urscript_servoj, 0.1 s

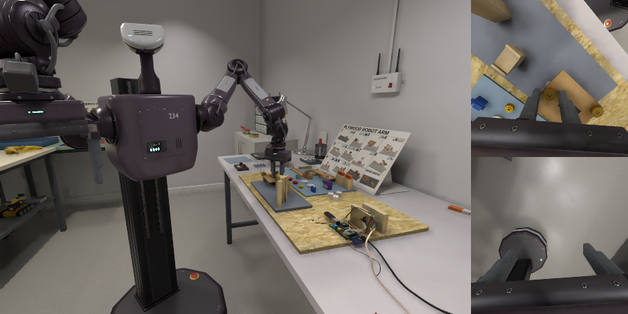R joints -12 139 27 106 -80 48 128, 425 -323 298, 0 0 -100, 0 -100 0, 110. L joints 20 136 -52 132 -44 17 -152, 236 473 79, 0 0 -100, -99 -13 0, 31. Torso joints 591. Base. Camera 847 -339 410, -72 66 -23, 68 73 -3
servoj([-0.2140, 2.4296, 0.4653, 1.8519, -1.4021, 0.8302, 2.2322]) # right
rq_move(0) # right
servoj([0.3437, 2.3786, -0.9121, 2.3031, -0.7708, 0.3046, -2.6560]) # left
rq_move(184) # left
set_torso([0.591])
set_base([0.000, 0.000, 0.0000])

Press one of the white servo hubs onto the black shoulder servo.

servoj([-0.2135, 2.4306, 0.4663, 1.8521, -1.4028, 0.8310, 2.2327]) # right
servoj([0.4489, 2.3751, -0.9014, 2.2841, -0.8859, 0.3509, -2.5145]) # left
rq_move(156) # left
